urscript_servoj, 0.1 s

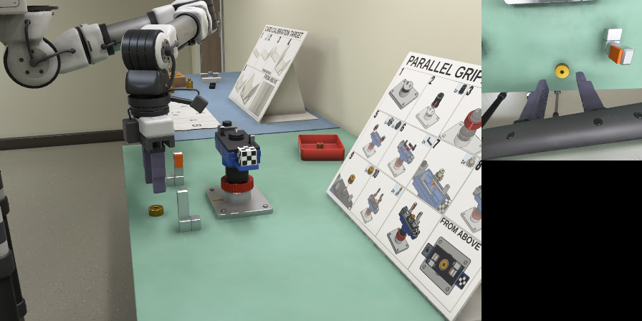R joints 1 102 89 129 80 83 52, 393 -339 63, 0 1 -100, -1 -100 -1, 42. Torso joints 567. Base. Camera 178 -1156 367, 40 86 -31, 90 -43 -2
servoj([0.0139, 1.7867, 1.5591, 2.2448, 1.3889, 1.4503, 0.9039])
rq_move(158)
set_torso([0.567])
set_base([0.000, 0.000, 0.0000])

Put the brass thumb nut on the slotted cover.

servoj([0.0202, 1.7680, 1.5948, 2.2490, 1.4230, 1.4292, 0.8936])
set_base([0.000, 0.000, 0.0002])
